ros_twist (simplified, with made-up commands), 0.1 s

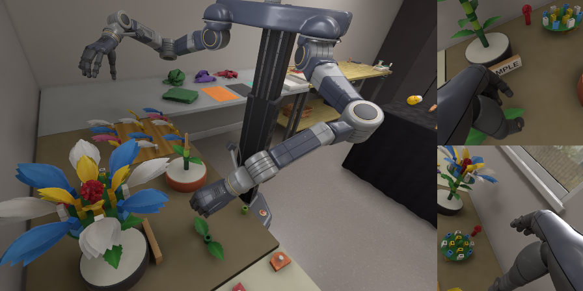R 519 -382 365, 31 15 -94, 85 40 34, 96, tips 15 -12 123, 21 106 124, 4 106 125, -13 107 122, -28 104 102. L 566 124 98, -18 -33 -93, -89 46 0, 23, tips 15 -21 125, 16 -73 126, 6 -43 74, -10 -41 66, -21 -39 60. Base. Camera 925 376 625, -70 -43 -57, -57 82 9

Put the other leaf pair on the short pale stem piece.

right_twist: {linear: {x: 0.000, y: 0.000, z: 0.000}, angular: {x: 0.00, y: 0.00, z: 0.00}}
right_gripper: {position: 0.096}
right_thumb: {thumb_x: 0.000, thumb_y: 0.000, thumb_z: 0.000}
right_index: {index_x: 0.000, index_y: 0.000, index_z: 0.000}
right_middle: {middle_x: 0.000, middle_y: 0.000, middle_z: 0.000}
right_ring: {ring_x: 0.000, ring_y: 0.000, ring_z: 0.000}
right_little: {little_x: 0.000, little_y: 0.000, little_z: 0.000}
left_twist: {linear: {x: 0.106, y: 0.164, z: -0.091}, angular: {x: -0.04, y: 0.04, z: 0.25}}
left_gripper: {position: 0.023}
left_thumb: {thumb_x: 0.000, thumb_y: 0.000, thumb_z: 0.000}
left_index: {index_x: 0.000, index_y: 0.000, index_z: 0.000}
left_middle: {middle_x: 0.000, middle_y: 0.000, middle_z: 0.000}
left_ring: {ring_x: 0.000, ring_y: 0.000, ring_z: 0.000}
left_little: {little_x: 0.000, little_y: 0.000, little_z: 0.000}
cmd_vel: {linear: {x: 0.000, y: 0.000}, angular: {z: 0.00}}
